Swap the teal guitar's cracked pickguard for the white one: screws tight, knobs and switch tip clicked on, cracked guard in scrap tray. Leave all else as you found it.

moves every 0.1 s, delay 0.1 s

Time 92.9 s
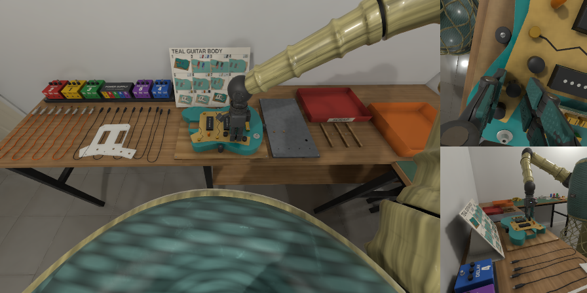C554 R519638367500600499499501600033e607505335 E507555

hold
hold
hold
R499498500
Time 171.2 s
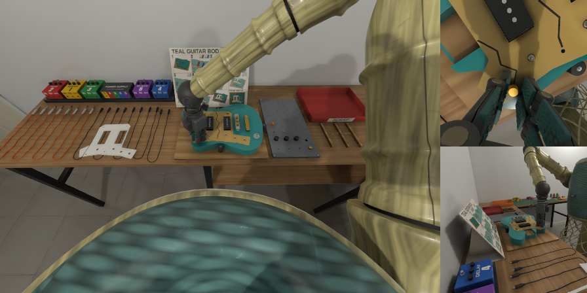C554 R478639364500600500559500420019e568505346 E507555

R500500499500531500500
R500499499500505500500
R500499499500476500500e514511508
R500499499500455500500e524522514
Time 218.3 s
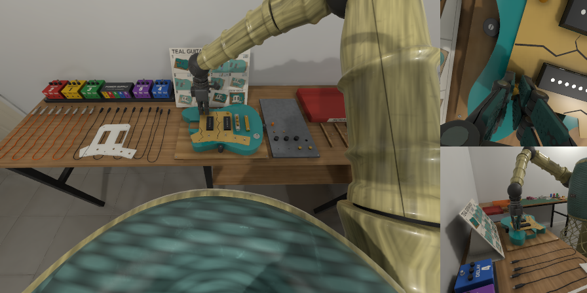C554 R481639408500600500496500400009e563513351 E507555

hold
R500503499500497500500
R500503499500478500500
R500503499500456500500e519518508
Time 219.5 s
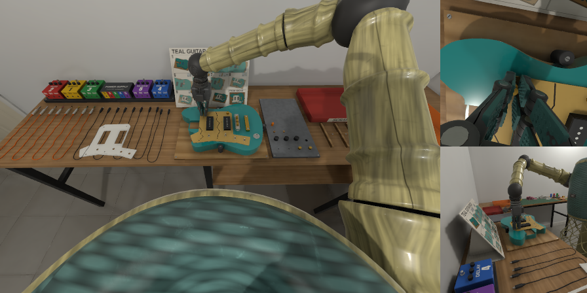C554 R481638408500600500600500499008e576527357 E507555

R500502500499446500500
R500502500499446500500e510519504
R500502500500446500500e510519504
R500502500500447500500e508516503
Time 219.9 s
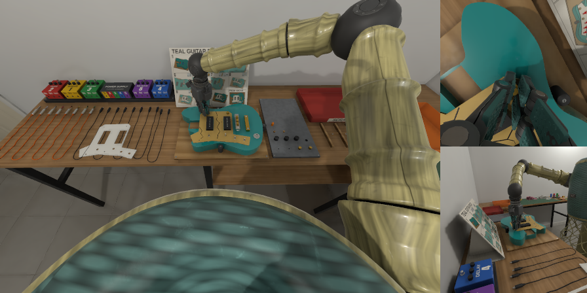C554 R481638408500600500570500571008e581535358 E507555

R500502500500448500500e507516503
R500502500500449500500e508517503
R500502500500449500500
R500502500500448500500e505514502
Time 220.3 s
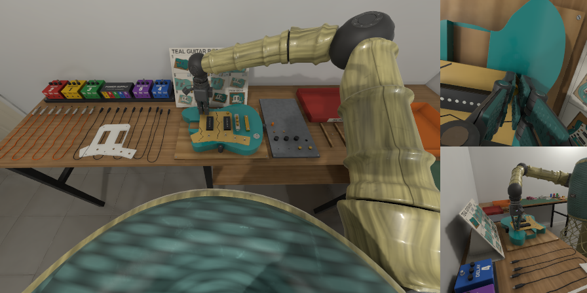C554 R481638408499600500500500600008e584542359 E507555

R500502500500448500500
R500502500500449500500e505514502
R500502500500449500500e506515502
R500502500500448500500e504513502
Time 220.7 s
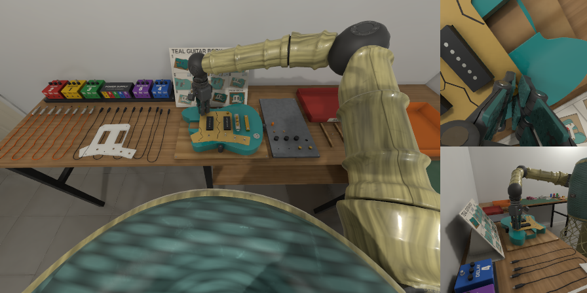C554 R481638408500600500431500572008e586546360 E507555

R500502500500448500500e505512501
R500502500500448500500
R500502500500449500500e503511501
R500502500500449500500e504512501
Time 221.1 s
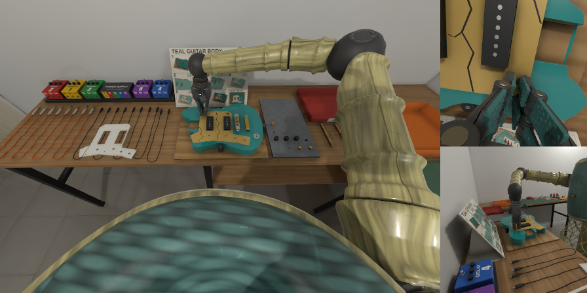C554 R481638408499600500400499503008e588550361 E507555

R500502500500448500500e503510501
R500502500500448500500e502509501
R500502500500450500500e503512501
R500502500500466500500
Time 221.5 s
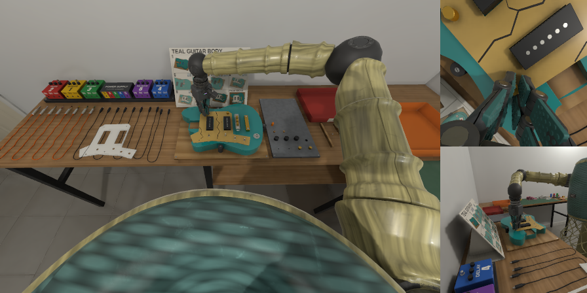C554 R481638408499600500426499433008e589554361 E507555

R500502500500486500500
hold
hold
R500502500500499500510
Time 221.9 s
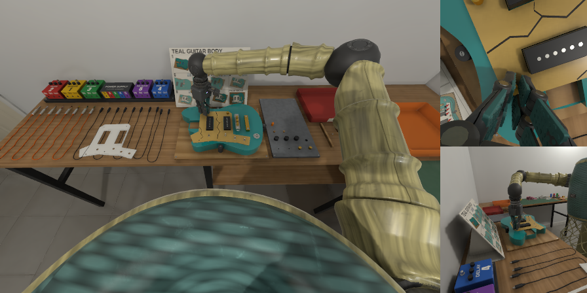C554 R481638408499600500441499419008e589555361 E507555

R500502500500499500507
hold
hold
R500498500500508500500
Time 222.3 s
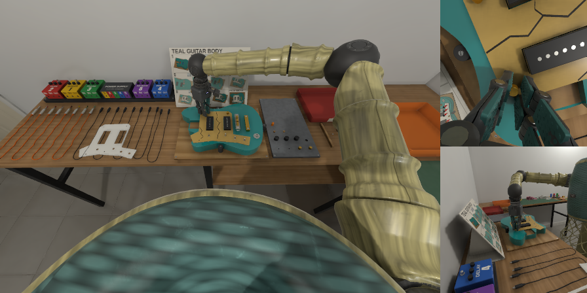C554 R481639408499600500442499419015e589556361 E507555

R500494500500528500500e500493499
R500491500500544500500e499490499
R500494499500550500500e498490499
R500498499500551500500e498491499
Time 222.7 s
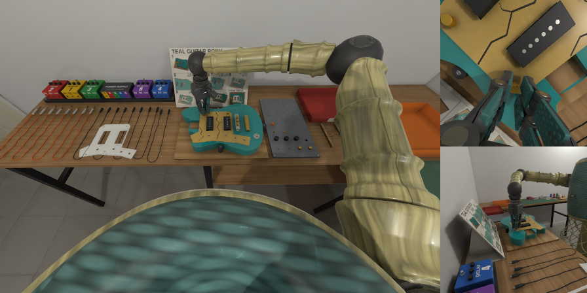C554 R481636408499600500411499455015e589553361 E507555

R500499500500551500500e497491499
R500499500500551500500e497490499
R500500500500551500500e496490499
R500499500500551500500e496490499
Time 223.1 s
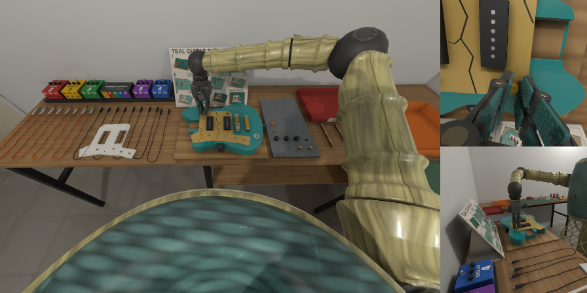C554 R481636408499600500405500531015e588549360 E507555

R500500500500552500500e496490499
R500500500500552500500e495489499
R500499500500551500500e495490499
R500500500500551500500
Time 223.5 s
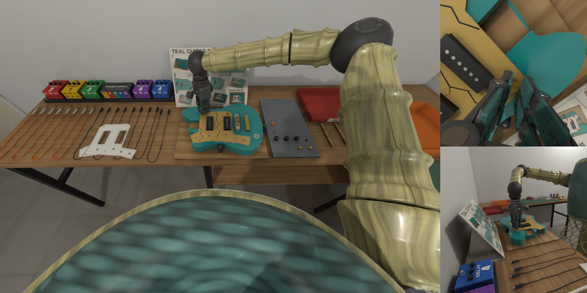C554 R481636408499600500455500589015e586544360 E507555

R500500500500552500500e494487498
R500499500500552500500e494488498
R499499499500551500500e494488498
R500500499500551500500
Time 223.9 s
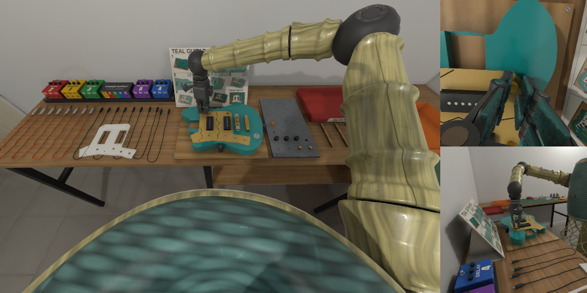C554 R481636408499600500532500595015e584539359 E507555

R499500500500551500500e492485497
R500500500500551500500e492486497
R500499500500552500500e491485497
R500499500500552500500
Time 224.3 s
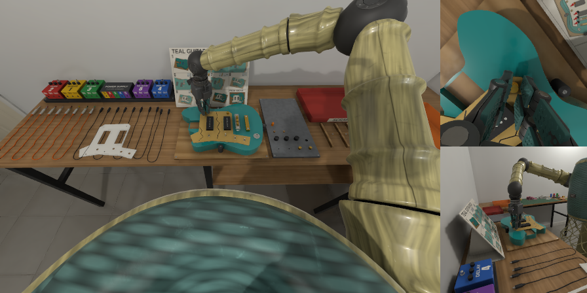C554 R481636408499600500590501544015e581532357 E507555

R500500500500551500500e489482495
R500501500500545500500e491487496
R500506500500527500500
R500509500500510500500
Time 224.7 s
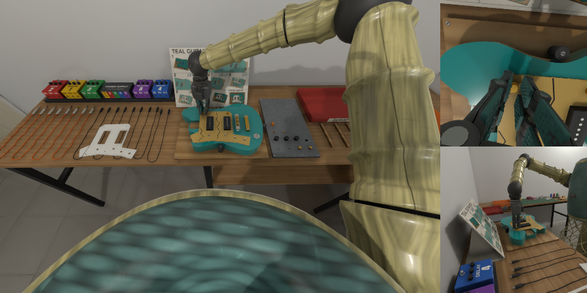C554 R481637408500600500597500476015e576525356 E507555

R500506499500503500500
R500501500500501500485
hold
hold
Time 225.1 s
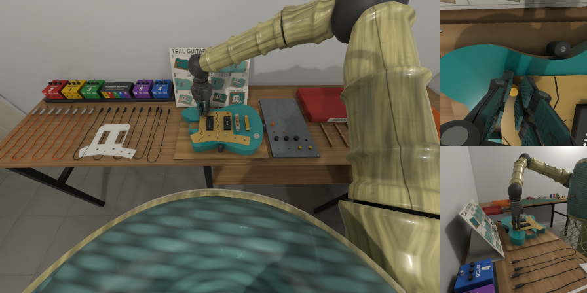C554 R481639408499600500596500470010e575525356 E507555

hold
R500500500500493500500
R500500500500472500500e508511503
R500500500500454500500e513518505
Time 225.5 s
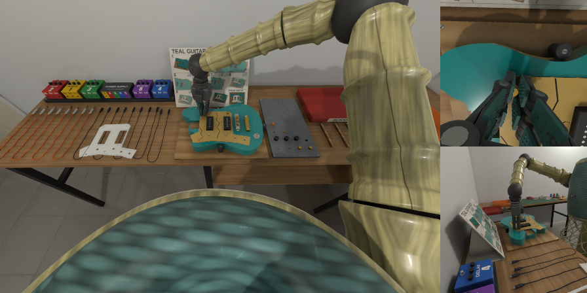C554 R481639408500600500598500481008e575525356 E507555

R500500500500448500500e512519505
R500500500500447500500e511518504
R500499500500448500500e510518504
R500499500500449500500
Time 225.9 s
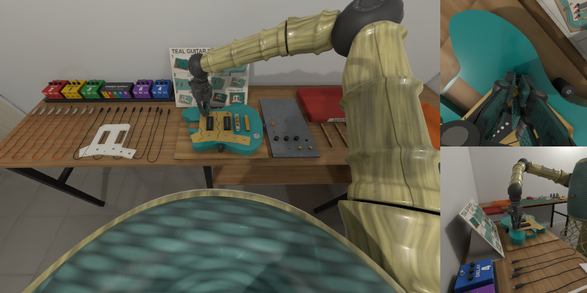C554 R481639408499600500583501556008e580533358 E507555

R500499500500449500500e506514503
R500499500500449500500e507515503
R500499500500450500500e507513502
R500499500500450500500e505512502
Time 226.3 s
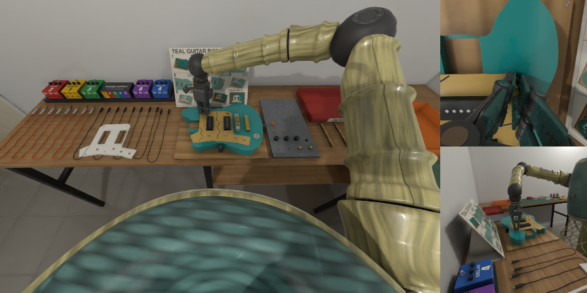C554 R481639408499600500520500598008e584540359 E507555

R500499500500449500500e505512502
R500498500500449500500e504511502
R500498500500449500500e505510501
R500498500500449500500e504510501
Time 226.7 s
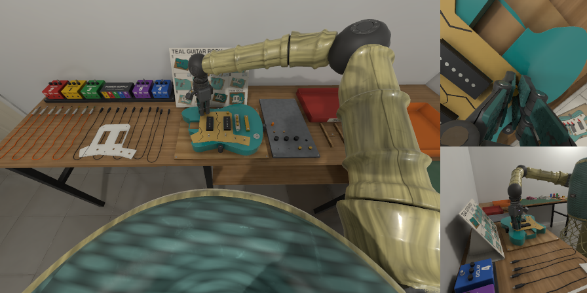C554 R481639408499600500445500584008e586545360 E507555

R500498500500449500500e504510501
R500500499500450500500e504510501
R500500499500449500500e503509501
R500500500500449500500e503509501
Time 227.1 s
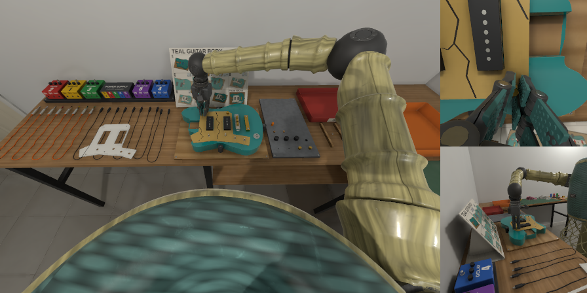C554 R481638408499600499402499521008e588549360 E507555

R499500500500449500500e502509501
R499500499500450500500e502509501
R500500500500450500500e502509501
R500499500500459500500
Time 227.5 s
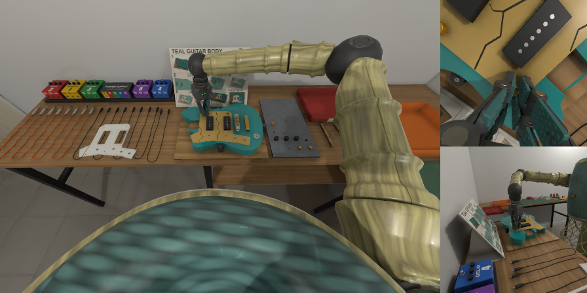C554 R481638408499600500415499447008e589553361 E507555

R500500499500479500500
hold
hold
R500495500
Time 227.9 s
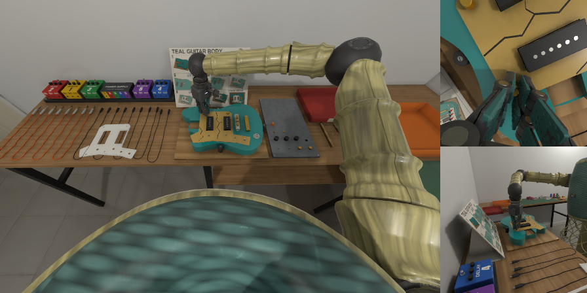C554 R481638408499600500434499425008e589554361 E507555

R502488499500502500500e504495498
R511478494500510500500e512489495
R524473489500520500500e524482490
R537479483500531500500e538480484
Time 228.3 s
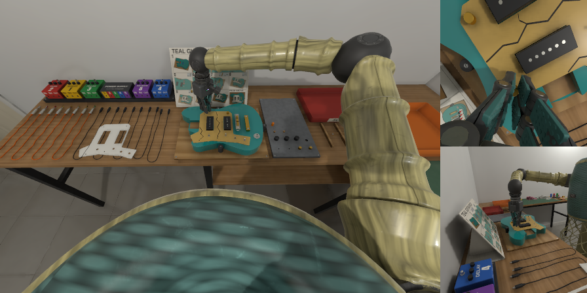C554 R485631406500600500426500433008e592552359 E507555

R547490479500539500500e546484480
R551496477499543500500e548487477
R552499476499544500500e547488475
R552500476499544500500e546489473
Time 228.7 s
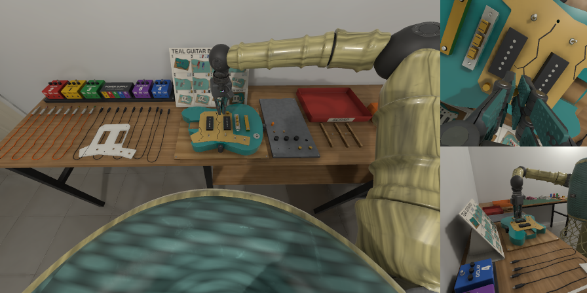C554 R505627397499600500401499486008e611544351 E507555

R552500475499545500500e546490470
R552500475499545500500e544492468
R553501476499544499500e543493466
R553500476499545499500e543495463
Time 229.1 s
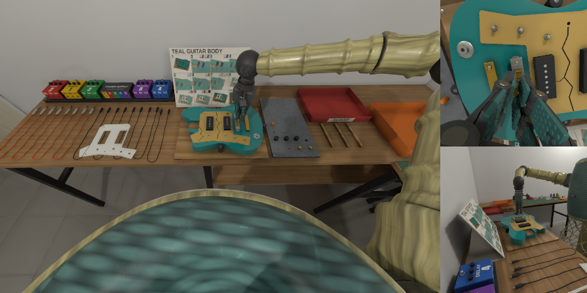C554 R528627386499600501414499552008e631540338 E507555

R552500476499545500500e541496461
R553500475499545500500e541498458
R553500476499545499500e540500456
R552502476499544499500e537503455
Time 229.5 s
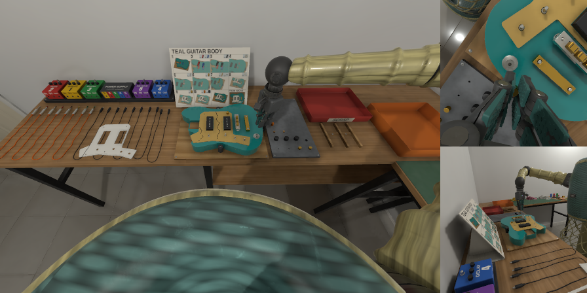C554 R552627375499600500466500594008e651538320 E507555

R550504477500542499500e535505454
R544510480500537499500e530511460
R536518483499531500500
R525527488499523500500
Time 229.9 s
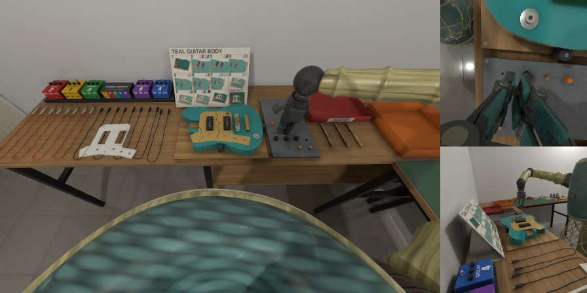C554 R572630366499600500525500597008e666541301 E507555

R516530494500514499500
R508529497500507499500
R503526498500503500500
R500516499e501509502
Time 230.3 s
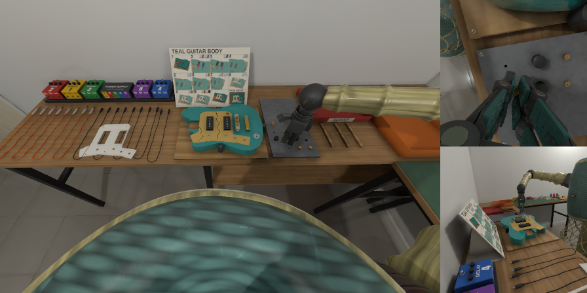C554 R579643363500600500544501590008e670546295 E507555

R500506500
hold
R499499500
hold
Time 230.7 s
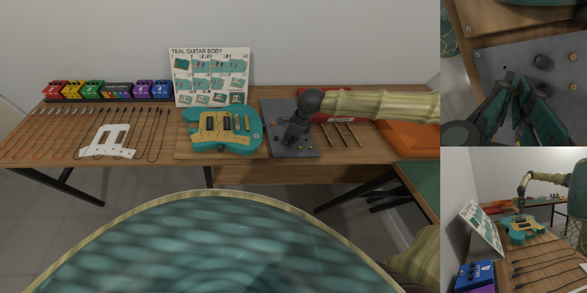C554 R579646363499600500544501590008e671549296 E507555

hold
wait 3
R498500500
hold
hold
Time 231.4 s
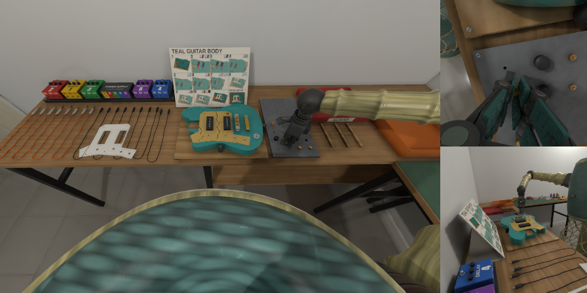C554 R578646363499600500544500590008e670549296 E507555

hold
R507501497
R513504494
R513506493
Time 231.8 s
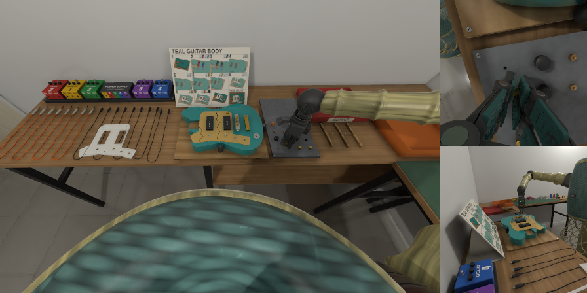C554 R580646363499600500544500590008e671549295 E507555

R510507495
R504507498
R500507500
R500506500
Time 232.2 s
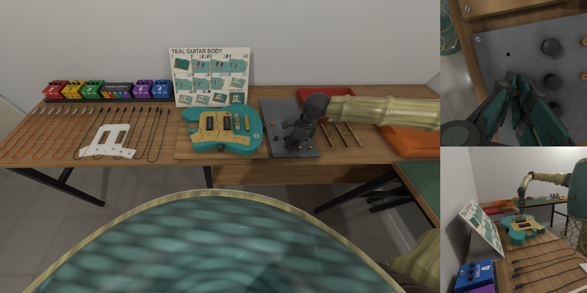C554 R584649361499600500544501590008e673551291 E507555

R499507500
R499504500
hold
hold
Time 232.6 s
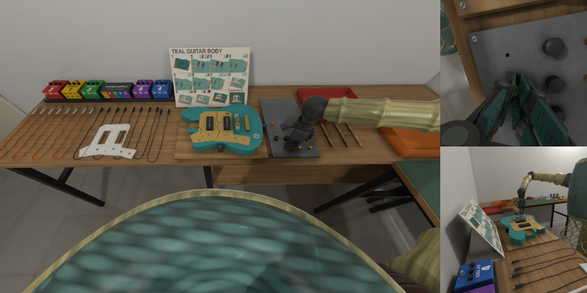C554 R584651361499600500544500590008e673551292 E507555

R500501499500500500510
R500501499500500500509
hold
hold
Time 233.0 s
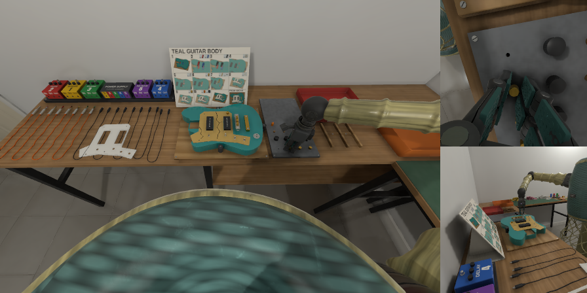C554 R584652361499600500544500590017e673551292 E507555

R499496500
R499490500e500499498
R499478501500501500500e501495495
R498465501500502500500e501489493
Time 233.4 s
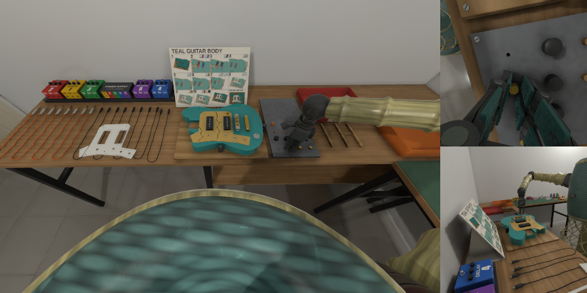C554 R584649361499600500544501590017e673551291 E507555

R492457505500509500500e497484499
R482457511500519500500e489478511
R472466518500530500500e482477524
R465480523499538500500e475480536
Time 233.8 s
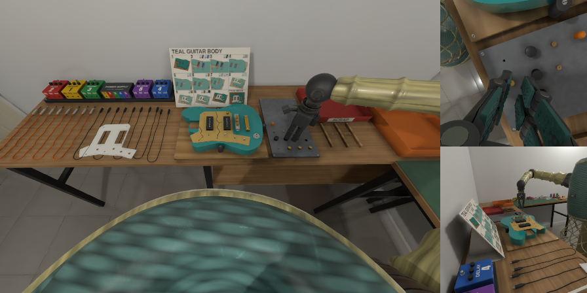C554 R579631365499600500562500578017e672544291 E507555

R462491525499543500500e469481542
R460497526500545500500e467483542
R460499526501545500500e465485540
R460499526501545500500e464487538
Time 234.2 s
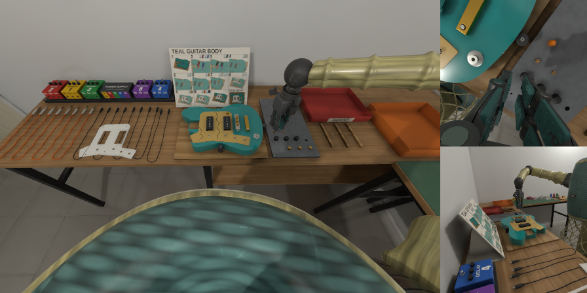C554 R562627375500600499597500524017e659535308 E507555

R459499526500546500500e464489536
R459500527500547500500e461489535
R457500528501548500500e459488533
R456500528501549501500e457488531
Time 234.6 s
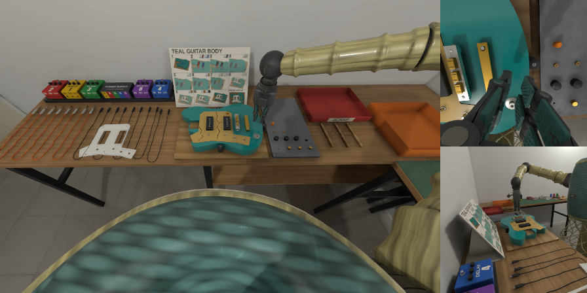C554 R544627387500600499589499455017e642530325 E507555

R457500527501549501500e456488528
R457500528501550500500e453489527
R457502528501550500500e451491526
R458506527501548500500e452494523
